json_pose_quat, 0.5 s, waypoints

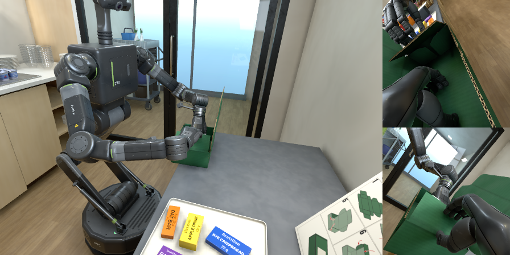R 472 -110 102, -3 59 -81, -5 81 59, 41, tips 18 27 122, 21 82 126, 4 83 125, -13 83 122, -27 85 109. L 446 45 17, 1 -1 -100, -31 95 -1, 61, tips 14 -9 124, 21 -84 125, 4 -85 125, -12 -85 122, -28 -87 109. Base. Camera 738 -851 557, -30 85 -43, 93 35 5
{"right": {"position": [0.472, -0.110, 0.102], "rotation": [0.009, 0.028, -0.950, -0.310], "gripper": 0.041, "thumb": [0.018, 0.027, 0.122], "index": [0.021, 0.082, 0.126], "middle": [0.004, 0.083, 0.125], "ring": [-0.013, 0.083, 0.122], "little": [-0.027, 0.085, 0.109]}, "left": {"position": [0.446, 0.045, 0.017], "rotation": [0.005, -0.155, 0.988, -0.003], "gripper": 0.061, "thumb": [0.014, -0.009, 0.124], "index": [0.021, -0.084, 0.125], "middle": [0.004, -0.085, 0.125], "ring": [-0.012, -0.085, 0.122], "little": [-0.028, -0.087, 0.109]}, "base": [0.000, 0.000, 0.000]}

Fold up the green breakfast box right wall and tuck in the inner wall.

{"right": {"position": [0.470, -0.100, 0.067], "rotation": [0.002, 0.033, -0.991, -0.127], "gripper": 0.065, "thumb": [0.013, 0.005, 0.124], "index": [0.021, 0.079, 0.125], "middle": [0.004, 0.081, 0.125], "ring": [-0.013, 0.079, 0.122], "little": [-0.027, 0.081, 0.109]}, "left": {"position": [0.445, 0.045, 0.009], "rotation": [0.002, -0.155, 0.988, -0.010], "gripper": 0.045, "thumb": [0.016, -0.016, 0.125], "index": [0.021, -0.085, 0.124], "ring": [-0.012, -0.084, 0.122], "little": [-0.027, -0.086, 0.109]}, "base": [0.000, 0.000, 0.001]}
